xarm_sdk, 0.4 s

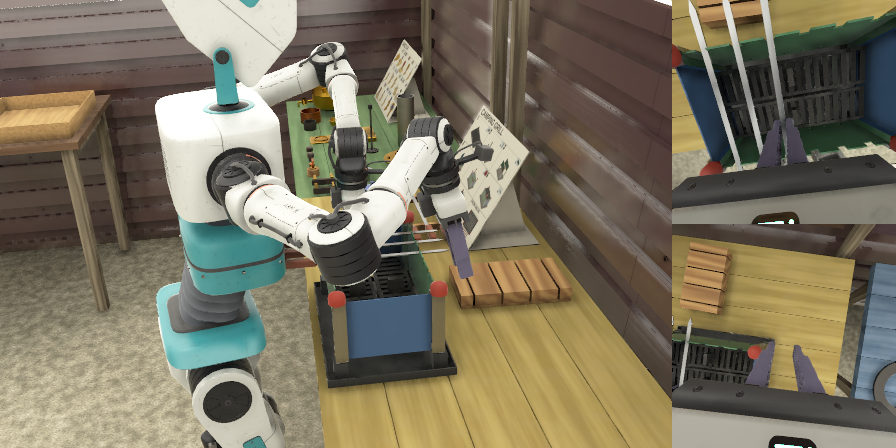R 405 -340 274, 24 0 -97, -20 -98 -5, 34. L 297 -43 170, 0 0 -100, -22 -98 0, 9. Base. Camera -123 -1408 920, 24 87 -43, 95 -29 -6
right.set_servo_cartesian([404.8, -339.8, 274.2, -177.1, -13.7, -12.5])
right.set_gripper_position(224)
left.set_servo_cartesian([297.0, -43.5, 170.4, -180.0, 0.2, -12.7])
left.set_gripper_position(60)
base.move(0.0, 0.0, 0.0)

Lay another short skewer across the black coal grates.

right.set_servo_cartesian([405.0, -339.8, 274.1, -177.1, -13.6, -12.5])
left.set_servo_cartesian([296.8, -43.4, 169.5, -180.0, 0.5, -12.7])
left.set_gripper_position(160)
base.move(-0.1, 0.0, 0.0)
